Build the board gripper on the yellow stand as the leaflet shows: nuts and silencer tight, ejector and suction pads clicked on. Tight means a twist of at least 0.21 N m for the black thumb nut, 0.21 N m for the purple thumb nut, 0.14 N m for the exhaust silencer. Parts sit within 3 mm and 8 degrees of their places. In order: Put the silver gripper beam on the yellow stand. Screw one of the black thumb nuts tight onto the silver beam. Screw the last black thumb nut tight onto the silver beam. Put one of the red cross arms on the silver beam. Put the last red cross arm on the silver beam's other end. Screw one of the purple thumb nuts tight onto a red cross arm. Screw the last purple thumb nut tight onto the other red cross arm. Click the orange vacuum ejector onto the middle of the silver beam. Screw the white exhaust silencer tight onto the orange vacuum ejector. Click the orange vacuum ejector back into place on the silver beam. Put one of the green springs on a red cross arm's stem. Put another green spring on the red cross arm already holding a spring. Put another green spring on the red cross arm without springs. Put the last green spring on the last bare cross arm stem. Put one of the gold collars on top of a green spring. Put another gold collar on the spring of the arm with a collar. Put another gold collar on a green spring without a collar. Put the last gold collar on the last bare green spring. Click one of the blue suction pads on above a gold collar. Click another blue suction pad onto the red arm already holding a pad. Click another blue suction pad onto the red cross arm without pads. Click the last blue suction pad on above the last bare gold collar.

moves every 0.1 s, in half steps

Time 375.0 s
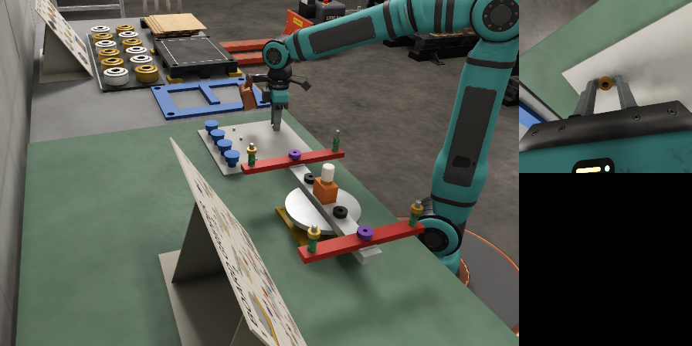C533 R519659559500600500512500401034

hold
R502496498500500500481
hold
hold
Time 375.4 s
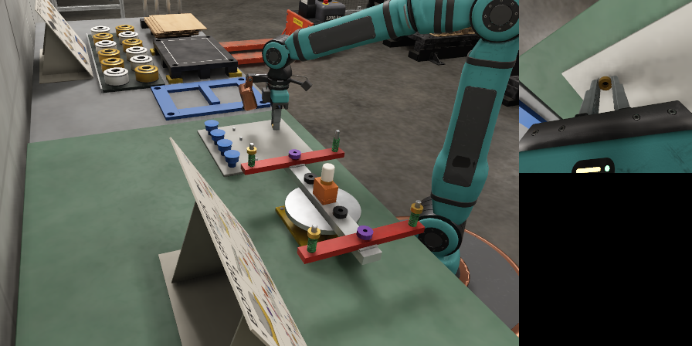C533 R519659559500600500513500401020

R502498500
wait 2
R502484498
R505468495
R513446477
R524432453
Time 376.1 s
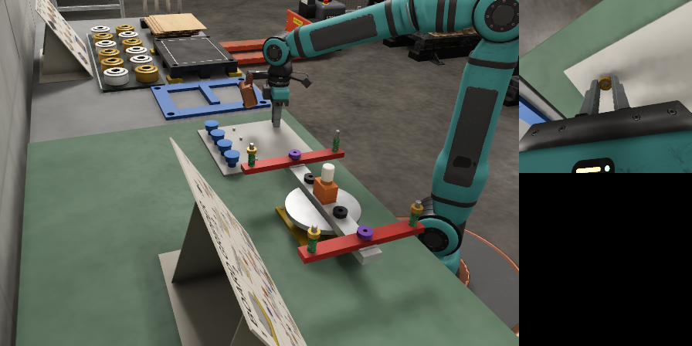C533 R520655558500600500513500401020

R538428422500502500500
R547430399
R553432386
R555434382
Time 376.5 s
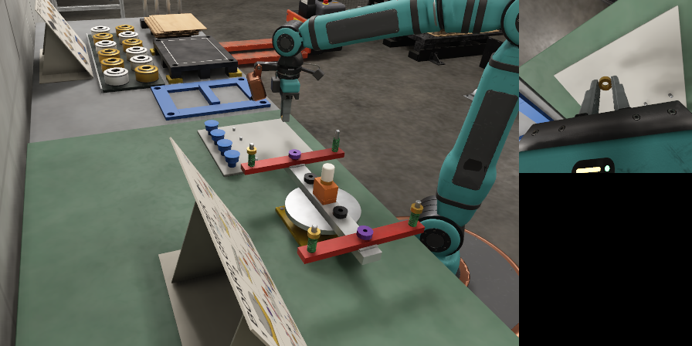C533 R526644544500600500512500401020

R557434380
R557434380
R557434378
R557436378498502500500
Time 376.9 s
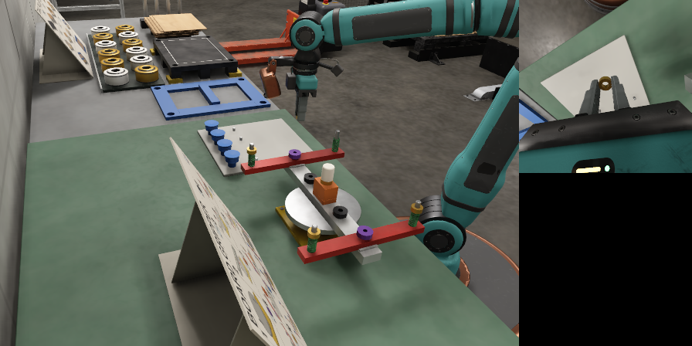C533 R534634525500600501512501401020

R557436378
R556436380
R558436380
R556438379
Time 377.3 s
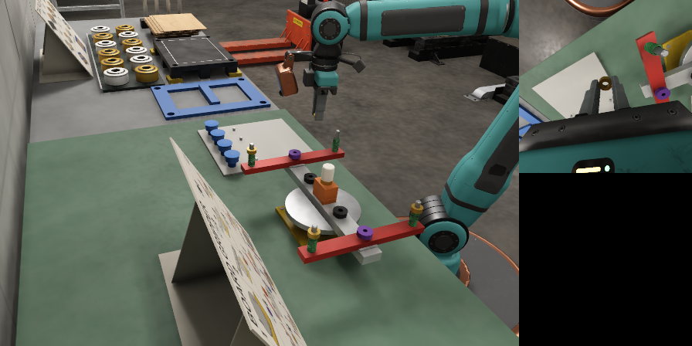C533 R543624506500600501511501401020

R553448385
R547466399
R534492429
R520512462
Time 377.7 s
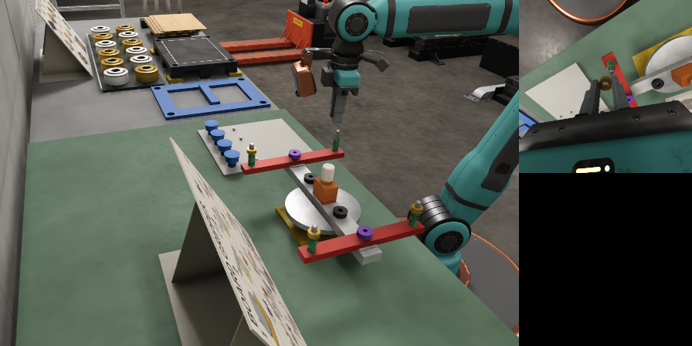C533 R550617490499600501511501401020

R508518485
hold
hold
hold
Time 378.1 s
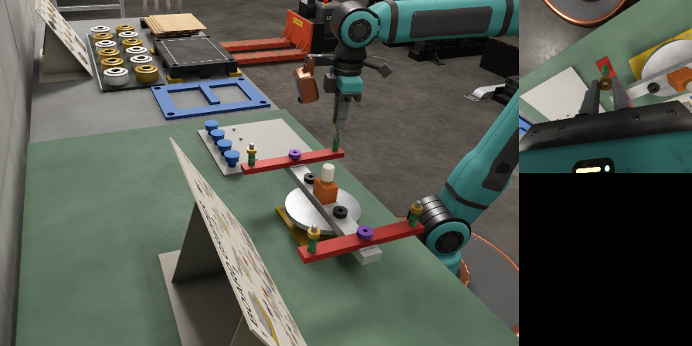C533 R552620487500600500511500401020

hold
R502506500
R502516500
R502526500
R502534500
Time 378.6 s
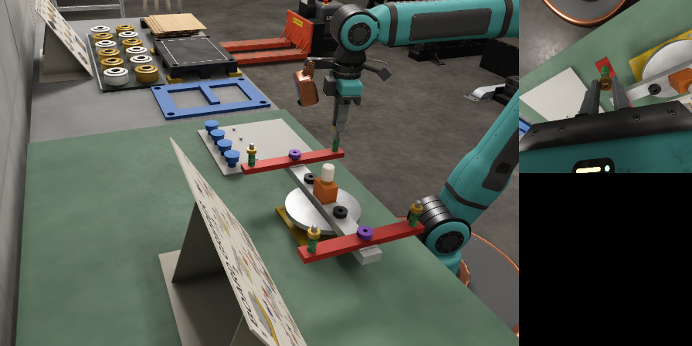C533 R552622487500600500511500401020

R502534500
R502530500
R502520500
hold
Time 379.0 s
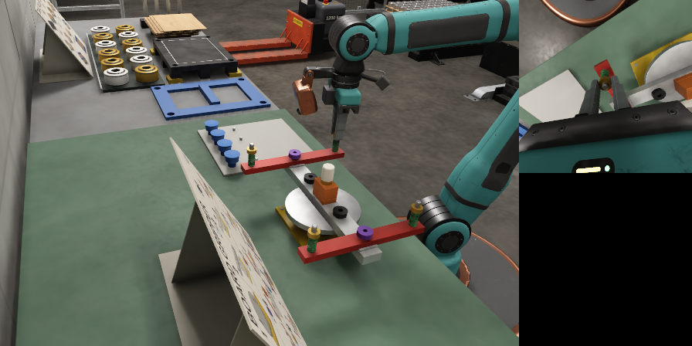C533 R552627487500600500511500401020

hold
hold
hold
R502498500500502500514
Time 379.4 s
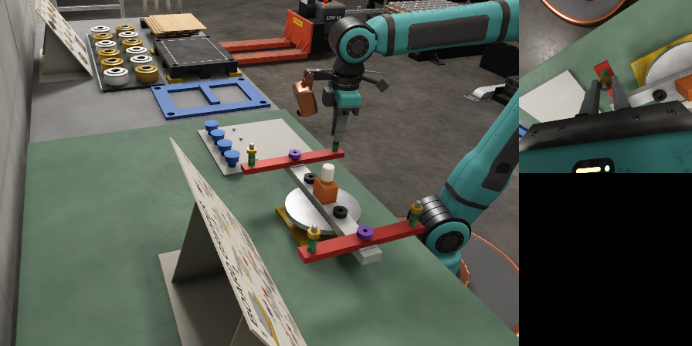C533 R552628487500600500511500401022

hold
hold
R502498502500500500500
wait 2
R500498500
hold
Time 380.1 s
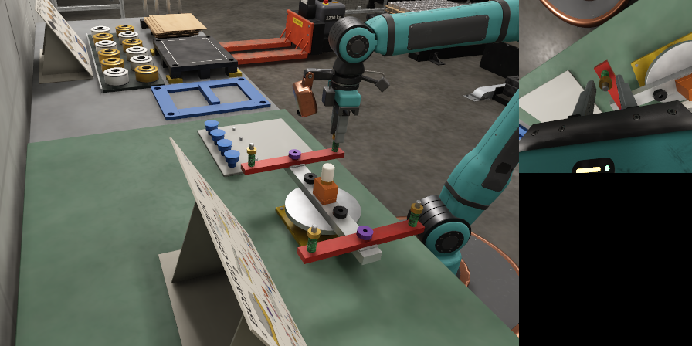C533 R552628487500600500510500401034

hold
hold
R502488500
R498476502
R479462506500506500500
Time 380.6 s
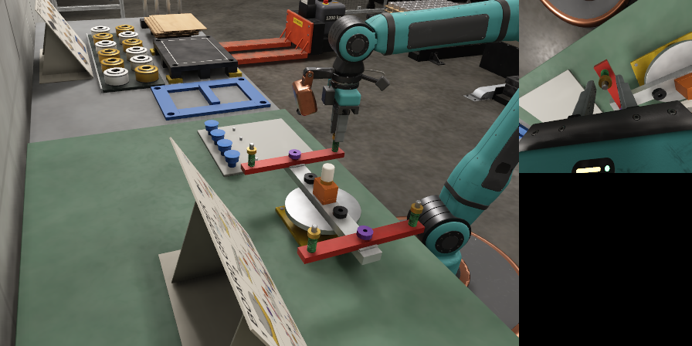C533 R551627487500600500510500401034

R455458511500512500505
R422476518500520500500
R398504524500526500503
R382524528500530500500
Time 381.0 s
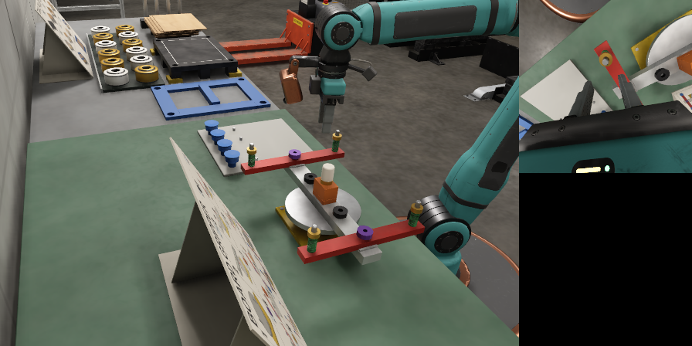C533 R541622489500600500501500400042

R378534530500532500504
R377538530500534500500
R376538529500534502503
R375540530500534502500
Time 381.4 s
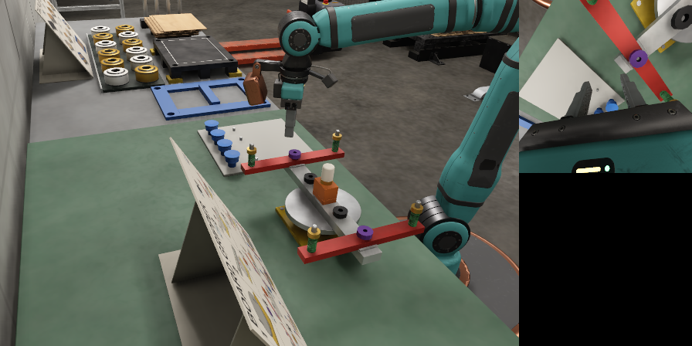C533 R521628494501600499483500402049

R373538530502534502503
R374538530502534502500
R377540529501532502500
R388544526501528502500
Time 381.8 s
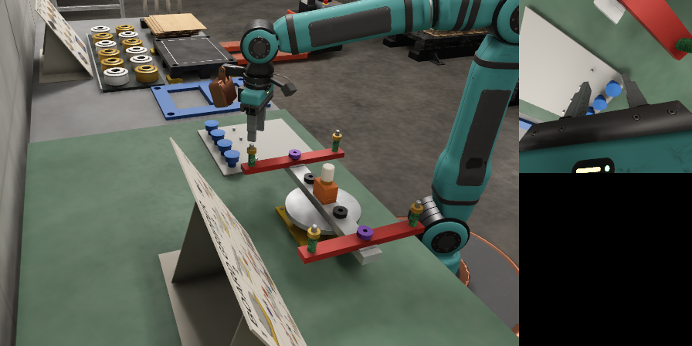C533 R503634498500600500467500406052

R408548522500524500500
R439546515500516500500
R468538508501510502503
R490524503501504502500
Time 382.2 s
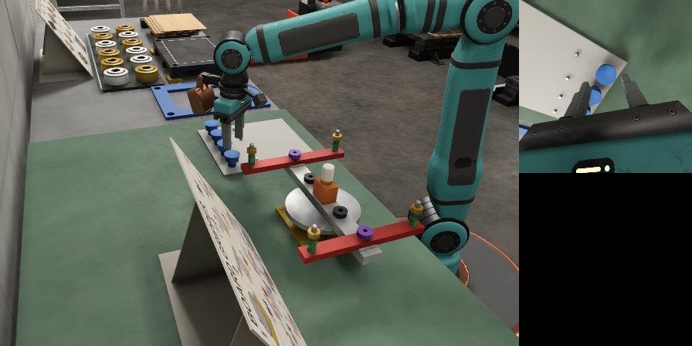C533 R488643502501600500455500411052

R500512500
hold
hold
hold
